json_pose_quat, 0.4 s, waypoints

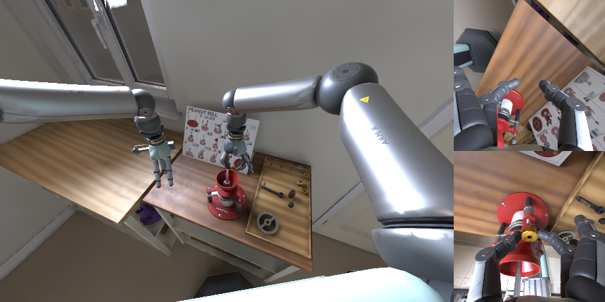R 553 -94 164, -24 5 -97, -15 -99 -2, 24, tips 0 -21 145, 23 80 144, 0 20 146, -23 80 144. L 582 189 185, 1 0 -100, 100 3 1, 32, tips 0 26 145, 23 -102 129, 0 -24 147, -23 -102 129. Base. Camera 138 -10 699, 70 -9 -71, -13 -99 0
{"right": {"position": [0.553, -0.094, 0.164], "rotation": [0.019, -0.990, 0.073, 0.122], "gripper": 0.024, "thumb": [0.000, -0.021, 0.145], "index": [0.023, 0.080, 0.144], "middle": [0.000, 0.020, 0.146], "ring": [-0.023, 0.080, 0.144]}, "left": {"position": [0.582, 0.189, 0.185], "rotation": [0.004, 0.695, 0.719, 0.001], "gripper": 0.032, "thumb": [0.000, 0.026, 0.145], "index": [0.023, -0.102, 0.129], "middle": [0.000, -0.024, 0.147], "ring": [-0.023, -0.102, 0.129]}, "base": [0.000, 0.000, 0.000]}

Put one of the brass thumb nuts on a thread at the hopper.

{"right": {"position": [0.552, -0.097, 0.163], "gripper": 0.009, "thumb": [0.000, -0.016, 0.143], "index": [0.023, 0.079, 0.144], "middle": [0.000, 0.012, 0.143]}, "left": {"position": [0.581, 0.187, 0.185], "rotation": [0.003, 0.695, 0.719, 0.002], "gripper": 0.033, "middle": [0.000, -0.025, 0.147], "ring": [-0.023, -0.103, 0.129]}}
